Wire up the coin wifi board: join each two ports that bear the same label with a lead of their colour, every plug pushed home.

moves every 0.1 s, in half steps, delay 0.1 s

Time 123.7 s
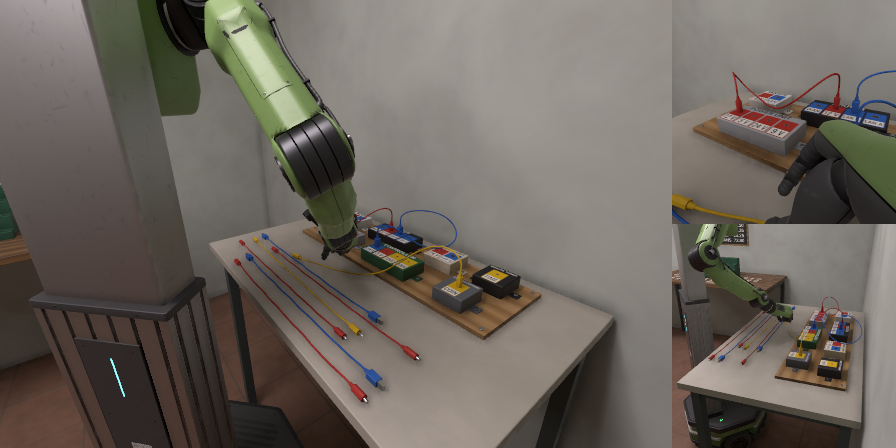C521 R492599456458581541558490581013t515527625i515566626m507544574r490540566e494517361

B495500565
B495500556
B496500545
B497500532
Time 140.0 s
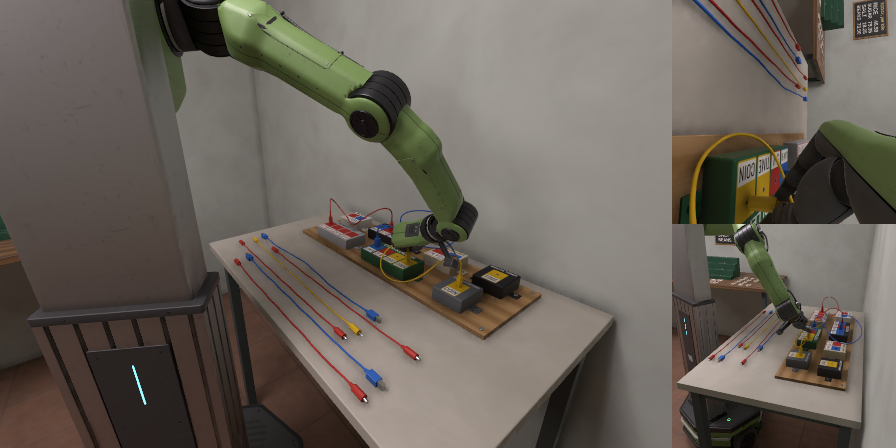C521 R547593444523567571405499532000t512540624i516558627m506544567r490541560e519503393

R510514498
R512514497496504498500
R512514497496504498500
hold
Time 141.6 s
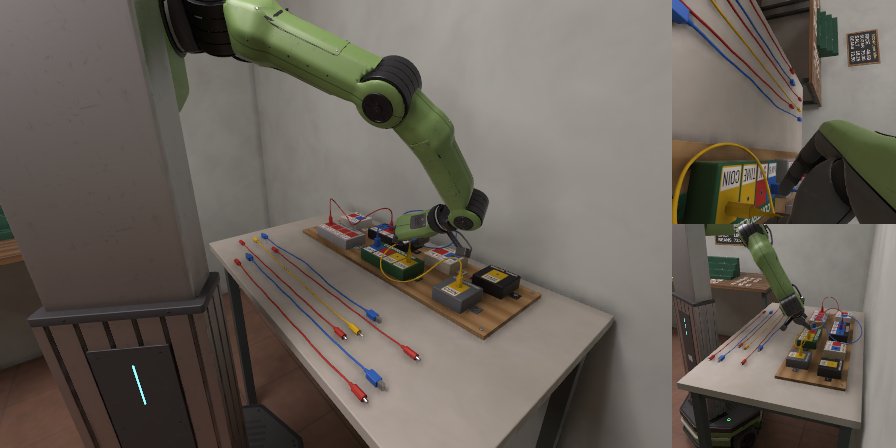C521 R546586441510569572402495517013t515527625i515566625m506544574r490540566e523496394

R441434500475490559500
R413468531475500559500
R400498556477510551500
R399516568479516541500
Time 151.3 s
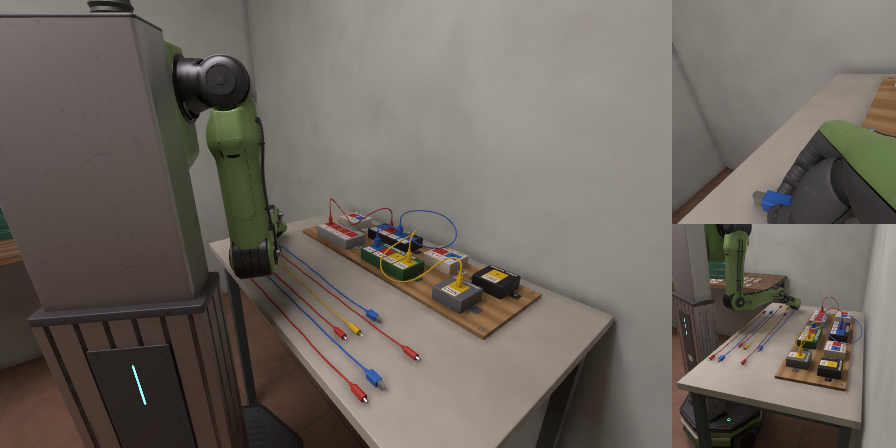C521 R433611519446574541560499580000t516537623i515562625m507544564r490538559e455576406

R503482499
R507442499500498496500
R516406499501498492500
R548414496499498484500
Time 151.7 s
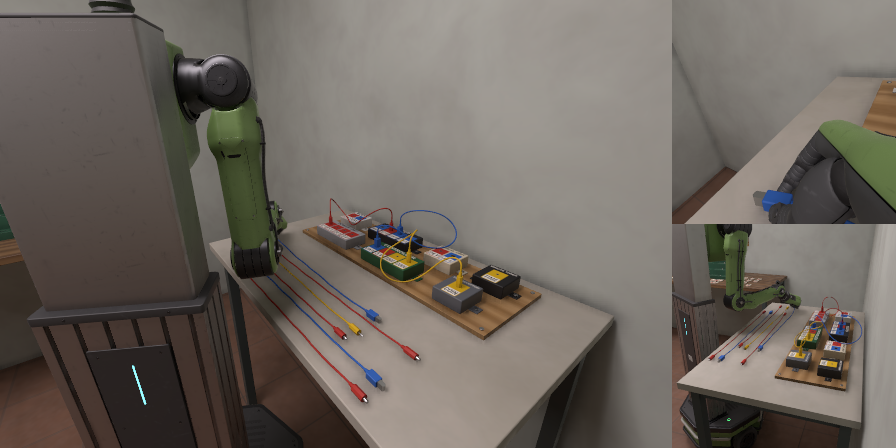C521 R434603519448575540559498580000t516539623i515563626m507544564r490538559e457576406

R581450495495500478500
R599496495489504475500
R597528494485504476500
R562526495490502484500
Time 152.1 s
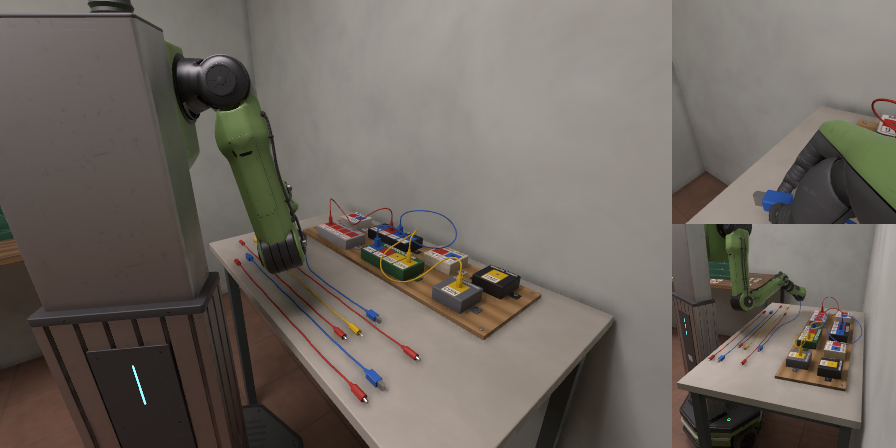C521 R449595517459583538559493580000t516539623i515563626m507544564r490538559e472573409

R523510497
hold
hold
R502498501500500500500 B500500505
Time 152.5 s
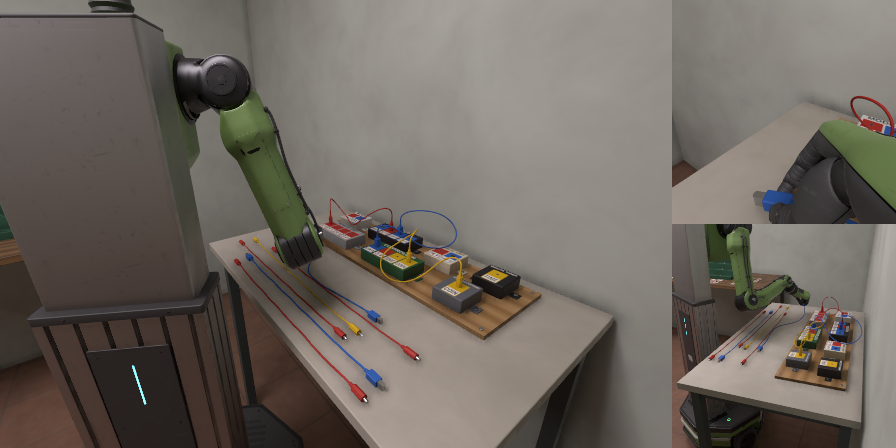C521 R457599516465587534560493580000t516539623i515564626m507544564r490538559e479571409

B500500519
R499500502 B500500536
R497500503 B500500543
B500500536
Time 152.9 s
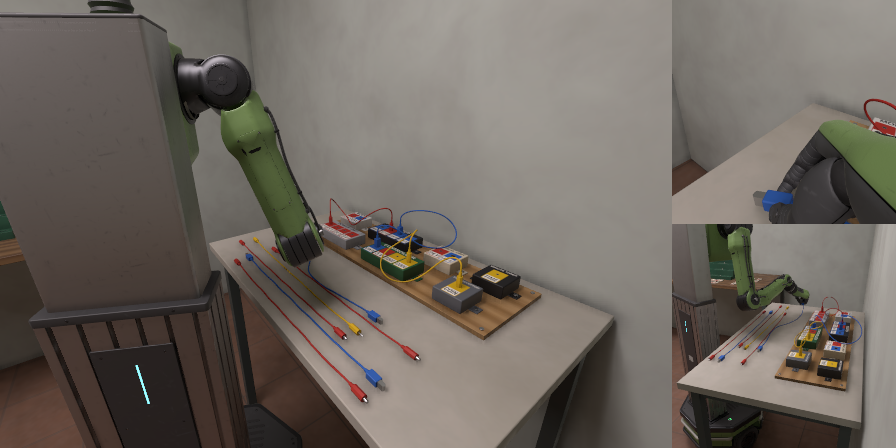C521 R449599520463587532554492584000t516539623i515564626m507544564r490538559e478571415

B500500519
R503500497
hold
hold
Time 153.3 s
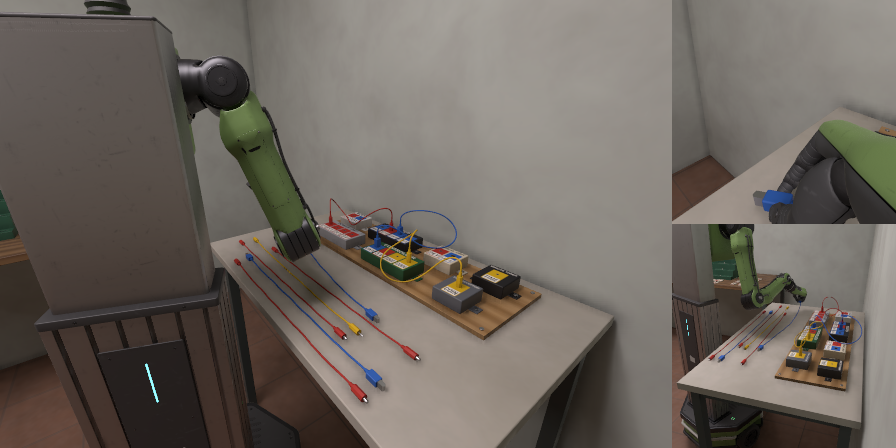C521 R442599522461587530550493586000t516539623i515564626m507544564r490538559e477571418

hold
hold
R519482506497502492500
R540462514493504481500
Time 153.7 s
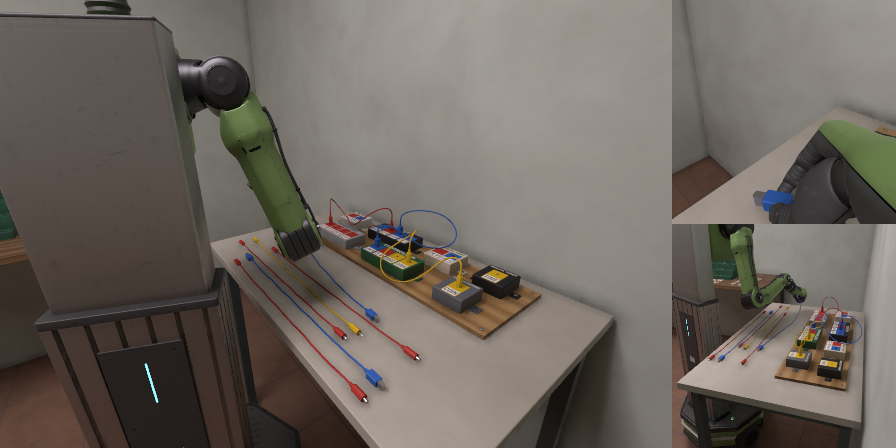C521 R443599522462588530550493586000t516539623i515564626m507544564r490538559e479571419

R563444522489508471500
R578436527485510465500
R589434523484512462500
R596436517482514461500
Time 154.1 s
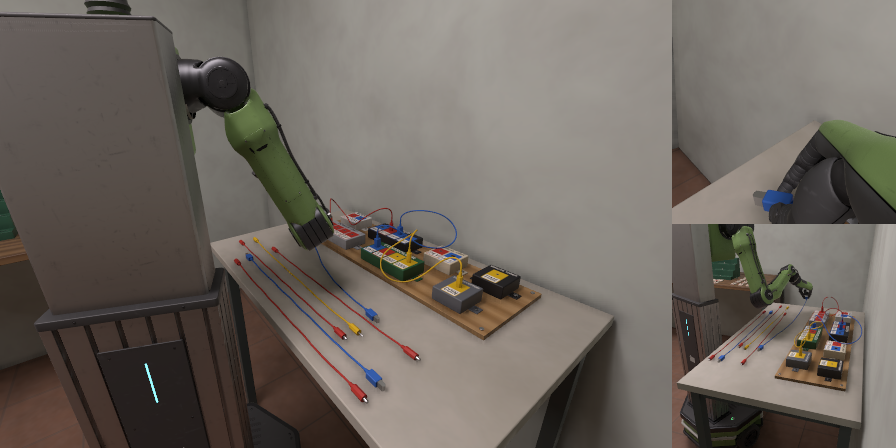C521 R456589525480595525553489584000t516539623i515564626m507544564r490538559e485567429

R603444510479516460500
R608454503476518461500
R613466494474518462500
R613478488473518463500
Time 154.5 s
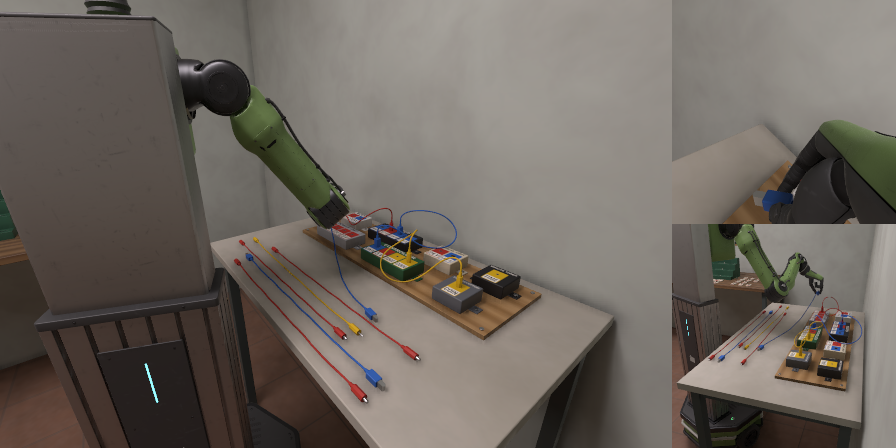C521 R481577527513599509559485579000t516539623i515564626m507544564r490538559e497557444

R615486480471518467500
R615492475471518467500
R614496471470516469500
R613500468469516473500
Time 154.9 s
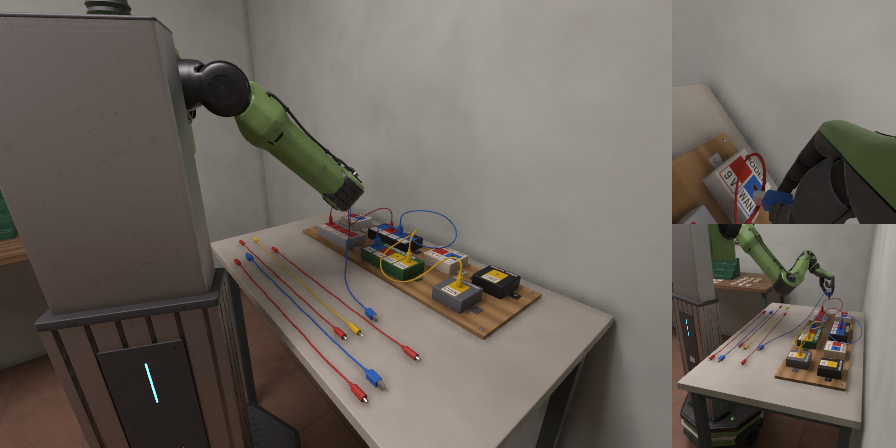C521 R502574523534593489565486575000t516539623i515564626m507544564r490538559e504550446

R612508467470518475500
R610520466470516480500
R596542467471512487500
R577560471476510496500
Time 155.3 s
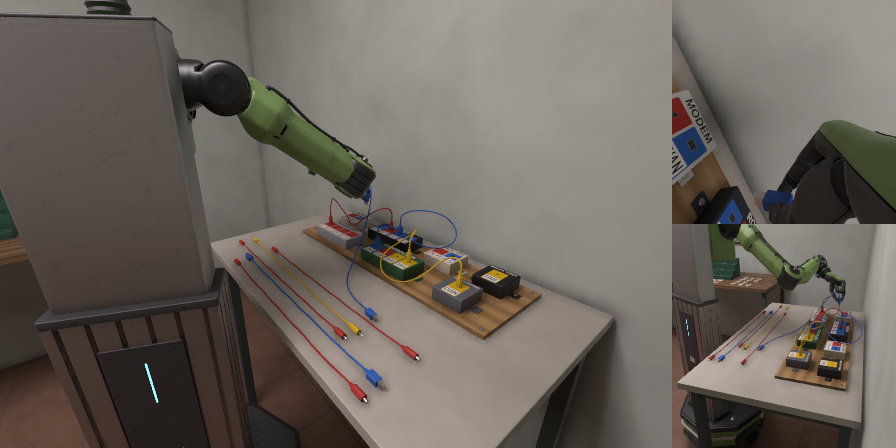C521 R526576515546581464572490569000t516539623i515564626m507544564r490538559e511542446

R546570481483506503500
R518564490490502508500
R502540496
hold
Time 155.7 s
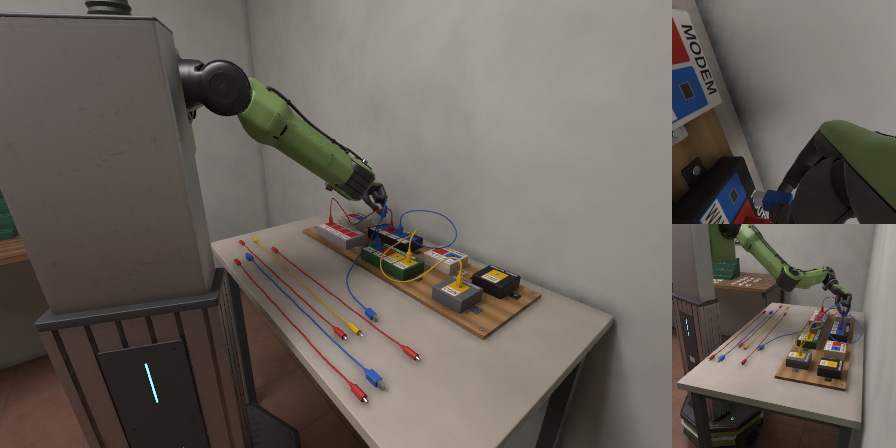C521 R538590510543575450575501566000t516539623i515564626m507544564r490538559e509545445

hold
hold
hold
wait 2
R499498502
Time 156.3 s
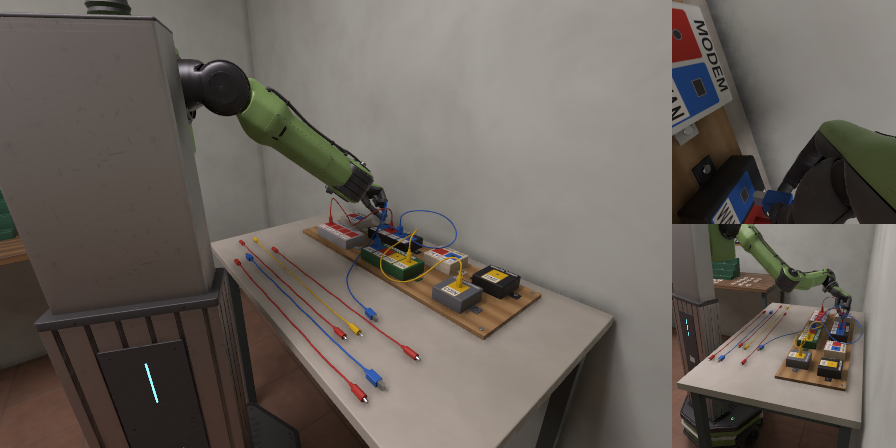C521 R537591510543575450575501566000t516539623i515564626m507544564r490538559e509545445

hold
R499500502500500500500
hold
R498500499
R497500501
R497504503501502503500
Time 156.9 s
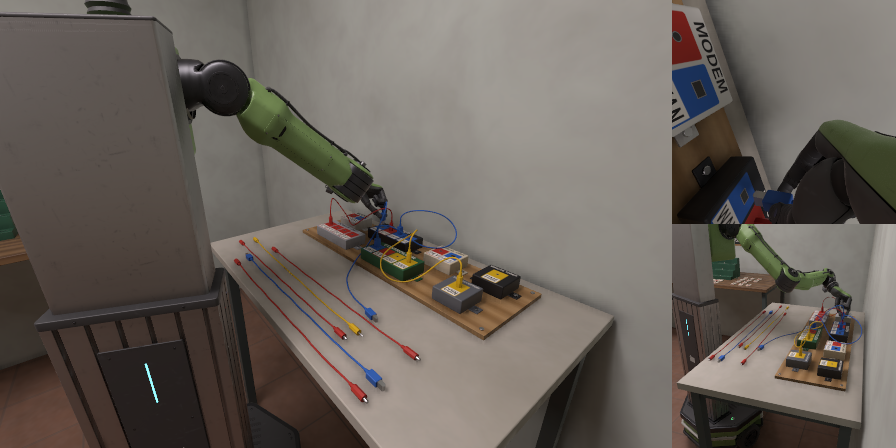C521 R537591511543575450575501566000t516539623i515564626m507544564r490538559e509545445

R498510504501500503500
R499514502501496503500
R499514497500494500500
R499510497500496500500
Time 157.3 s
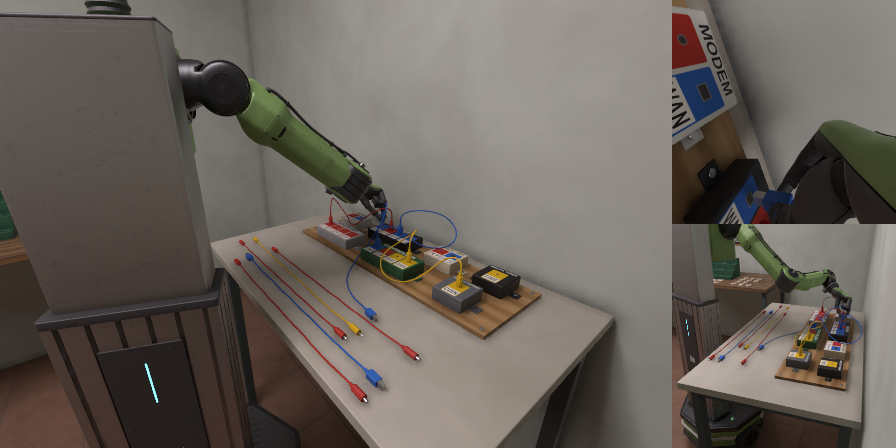C521 R537593511542576451574502567000t516539623i515564626m507544564r490538559e508546445

R501504498
R502502496500502500500
R503500497500504500500
R503500497500504500500
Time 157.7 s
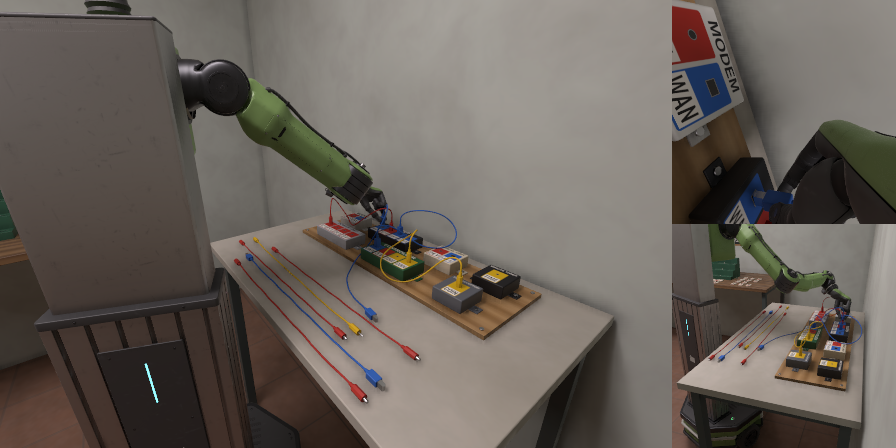C521 R537594511543576452573502568000t516539623i515564626m507544564r490538559e508546444

R501502498
hold
R498504499500496500500
R497504501500494500500
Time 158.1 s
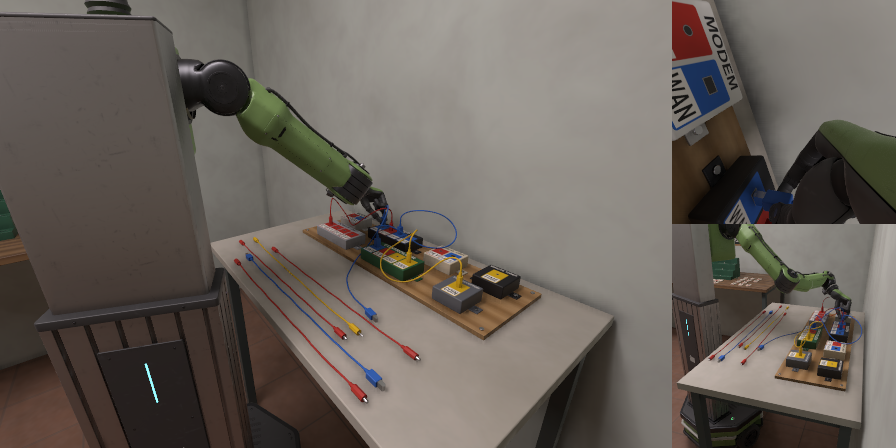C521 R538594510542576451574502567000t516539623i515564626m507544564r490538559e508546444

R497508501500494500500
R496512500499492502500
R495516498499492502500
R495516496499492502500
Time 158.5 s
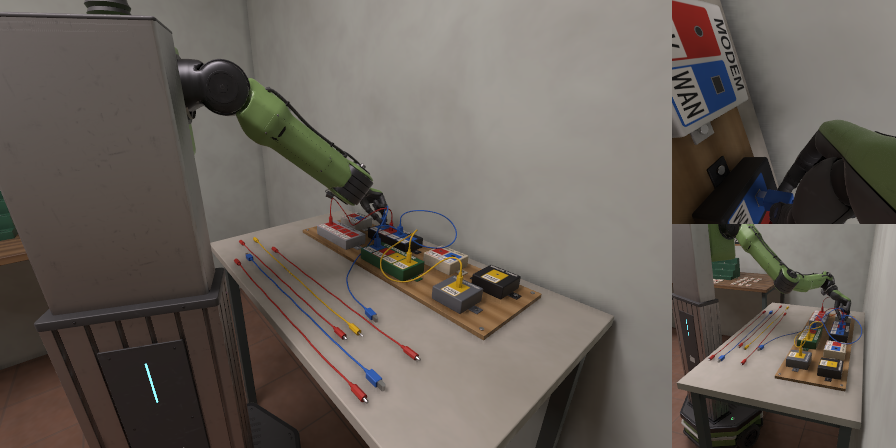C521 R537596511544576453571502571000t516540622i515565626m507544564r490538559e508546443

R495516496
hold
R498512499499500502500
hold
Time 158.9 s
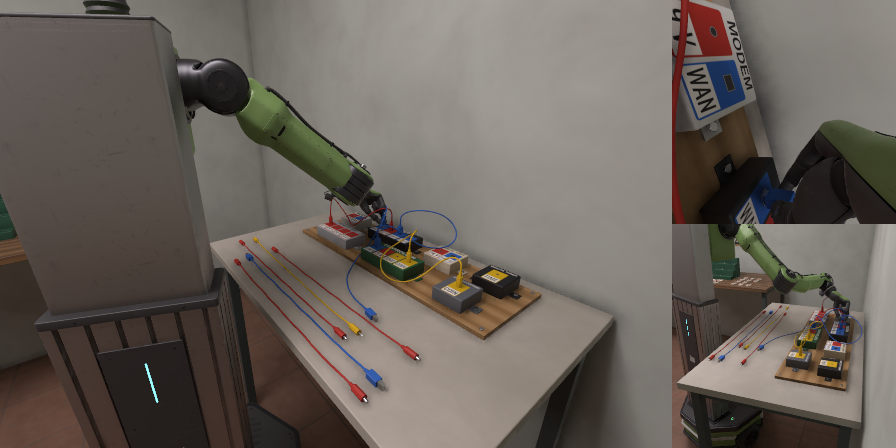C521 R537596510546577455569502573000t516542622i515566626m507544564r490538559e509546442

hold
hold
R498504499500500500500t502514494i503484496
R498498499t499500500i500499500
R498498499t500498500i500501500
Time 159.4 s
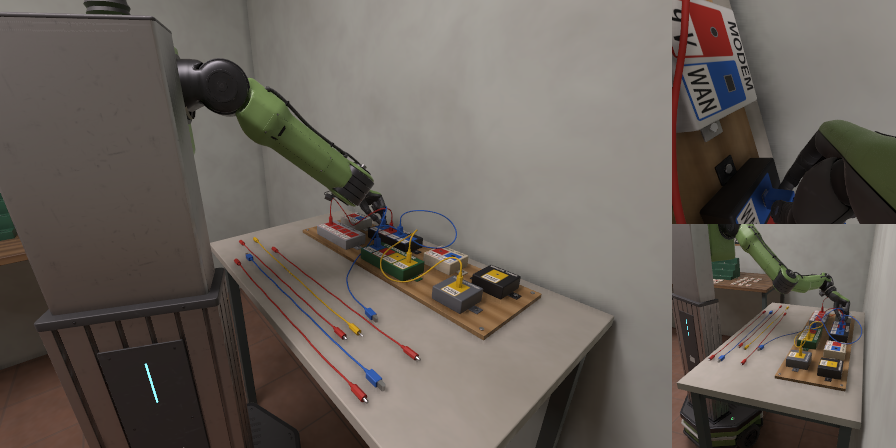C521 R537596510546577455568502573000t516542622i515567626m507544564r490538559e509546442

R500498500t500497500i500502500
R504490502499500497500t500497500i500503500
R506480505t499492501i500503499m500500502r500501502
R508476506500500496500t499491502i500500499m500500506r500501504
